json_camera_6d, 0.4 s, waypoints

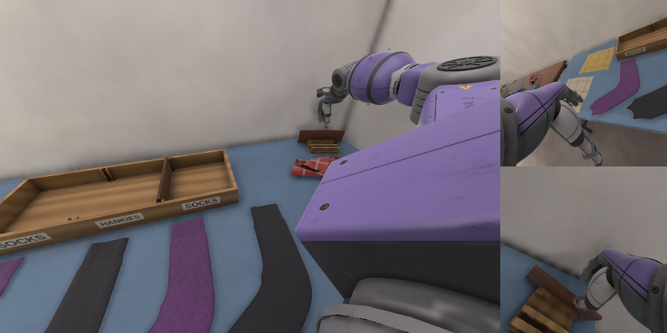R 317 -192 716, 17 77 61, -2 -62 78, 32, tips 15 23 125, 21 71 125, 4 71 125, -12 71 122. L -460 311 -104, 0 79 62, 82 35 -45, 96, tips 15 12 123, 21 -106 124, 4 -106 125, -13 -107 122. Base. Head -55 38. Camera 395, 0 -79 -62
{"right": {"position": [0.317, -0.192, 0.716], "rotation": [-0.985, 0.144, 0.094, -0.016, -0.620, 0.785], "gripper": 0.032, "thumb": [0.015, 0.023, 0.125], "index": [0.021, 0.071, 0.125], "middle": [0.004, 0.071, 0.125], "ring": [-0.012, 0.071, 0.122]}, "left": {"position": [-0.460, 0.311, -0.104], "rotation": [0.573, -0.505, 0.645, 0.819, 0.353, -0.452], "gripper": 0.096, "thumb": [0.015, 0.012, 0.123], "index": [0.021, -0.106, 0.124], "middle": [0.004, -0.106, 0.125], "ring": [-0.013, -0.107, 0.122]}, "base": [0.000, 0.000, 0.000], "head": [-0.960, 0.664]}

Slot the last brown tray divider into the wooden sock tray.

{"right": {"position": [0.318, -0.167, 0.732], "rotation": [-0.984, 0.156, 0.089, -0.027, -0.616, 0.787], "gripper": 0.029, "thumb": [0.015, 0.025, 0.125], "index": [0.021, 0.068, 0.125], "middle": [0.004, 0.068, 0.125], "ring": [-0.012, 0.069, 0.122]}, "left": {"position": [-0.460, 0.311, -0.104], "rotation": [0.573, -0.505, 0.645, 0.819, 0.353, -0.452], "gripper": 0.096, "thumb": [0.015, 0.012, 0.123], "index": [0.021, -0.106, 0.124], "middle": [0.004, -0.106, 0.125], "ring": [-0.013, -0.107, 0.122]}, "base": [0.000, 0.000, 0.000], "head": [-0.960, 0.664]}
